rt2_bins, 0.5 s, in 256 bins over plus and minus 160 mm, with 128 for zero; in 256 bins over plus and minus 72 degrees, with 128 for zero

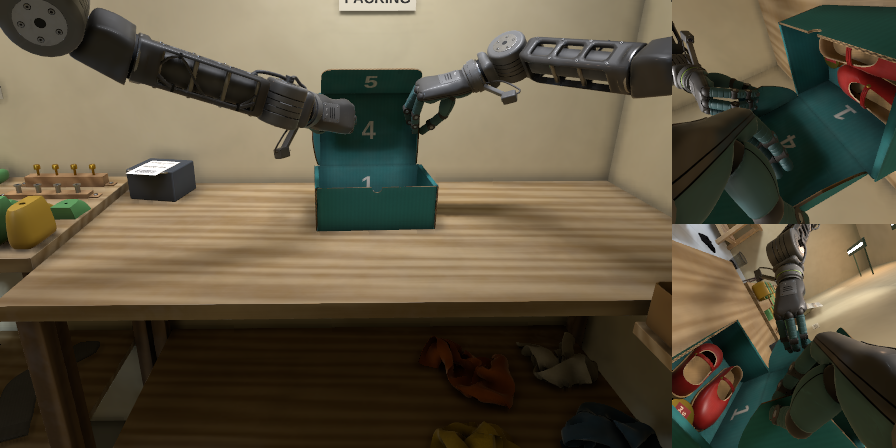R 411 -61 192, 42 33 -85, -16 94 29, 1, tips 16 33 123, 20 49 124, 4 49 123, -13 48 122. L 412 119 195, 96 11 -27, -10 99 7, 43, tips 15 -3 124, 21 -62 125, 4 -60 125, -13 -60 122. Base. Camera -640 119 397, 93 -1 -37, -1 -100 0

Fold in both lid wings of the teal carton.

0 128 127 132 147 130 142 236 127 122 129 128 131 129 128 129 129 128 128 128 127 127 127 135 129 125 167 128 128 128 128 134 128 128 134 128 128 134 128 128 128 128
